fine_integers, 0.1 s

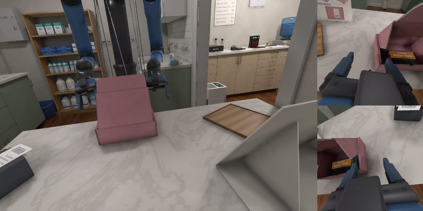R 441 -153 116, 75 12 -65, 0 -98 -19, 70. L 439 160 109, 86 -7 -51, -11 -99 -6, 88. Base. Camera 1132 72 378, -91 12 -41, 16 98 -8
44067,-15258,11649,-27062,1164,-12222,7026,43926,15984,10899,27132,-1987,15554,8810,0,0,0

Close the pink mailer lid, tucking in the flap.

44286,-15796,12213,-26959,1861,-9944,7026,44276,16819,10953,27766,-3086,14035,8810,5,-1,0
